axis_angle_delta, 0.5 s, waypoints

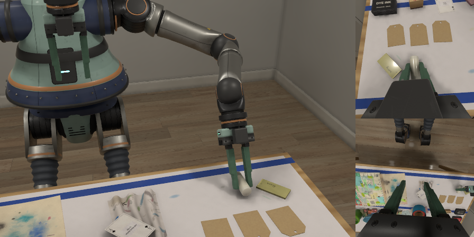R 408 42 293, 0 0 -100, 0 100 0, 50. L 550 409 25, 54 1 -84, 2 -100 0, 24. Camera 1227 93 623, -85 19 -49, 23 97 -1

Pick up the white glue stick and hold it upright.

right position: 2.0 1.7 -2.9; rotation: 0.53 0.20 -0.82 13.7
left position: -0.1 -1.4 2.8; rotation: -0.68 0.48 0.56 18.7; gripper: 0.0
